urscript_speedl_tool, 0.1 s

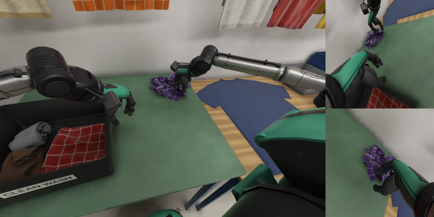R 104 363 507, 0 100 1, -33 -1 94, 36, tips 15 22 125, 24 72 126, 7 72 126, -10 40 66, -22 39 60. L -108 309 273, -1 100 1, -49 0 -87, 36, tips 15 -22 124, 24 -72 126, 6 -72 125, -10 -40 66, -21 -39 59. Base. Head -31 39. Camera 1313, 4 70 72, 100 -6 0

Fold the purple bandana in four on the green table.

speedl(in_tool([-0.004, 0.096, 0.056, -0.06, 0.02, -0.21]), a=5) # right
rq_move(160) # right
set_thumb([0.000, 0.000, 0.000]) # right
set_index([0.000, 0.000, 0.000]) # right
set_middle([0.000, 0.000, 0.000]) # right
set_ring([0.000, 0.000, 0.000]) # right
set_little([0.000, 0.000, 0.000]) # right
speedl(in_tool([0.000, 0.000, 0.000, 0.00, 0.00, 0.00]), a=5) # left
rq_move(161) # left
set_thumb([0.000, 0.000, 0.000]) # left
set_index([0.000, 0.000, 0.000]) # left
set_middle([0.000, 0.000, 0.000]) # left
set_ring([0.000, 0.000, 0.000]) # left
set_little([0.000, 0.000, 0.000]) # left
set_base([0.000, 0.000, 0.00])
set_head([0.00, 0.00])
